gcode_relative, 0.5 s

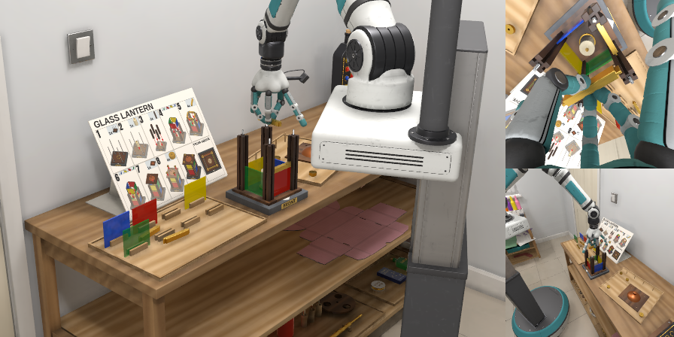R 392 -466 255, 1 1 -100, 49 87 1, 7, tips 0 -12 145, 100 -32 140, 6 9 145, -6 10 145, -89 -29 145. Base. Camera -44 1577 988, 21 -90 -39, -97 -24 1

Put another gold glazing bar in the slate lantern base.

G91 G1 X-19.3 Y-44.2 Z-11.7 A0.0 B0.0 C0.0 S14.5
